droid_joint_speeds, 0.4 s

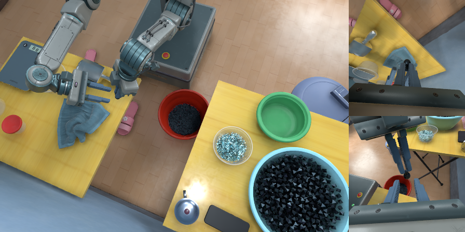R joints 45 -11 52 48 -105 89, 671 49 166, -28 77 -57, 94 34 0, 32. L joints 28 -11 96 11 -103 -42, 653 89 176, 30 -36 -88, 77 64 0, 7. Torso joints 590. Camera 883 411 919, -28 -14 -95, -36 93 -3

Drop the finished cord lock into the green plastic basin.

[-0.03, -0.05, -0.02, -0.05, 0.06, -0.02, 0.71, 0.00, 0.00, 0.00, 0.00, 0.00, 0.00, 0.95, 0.000]
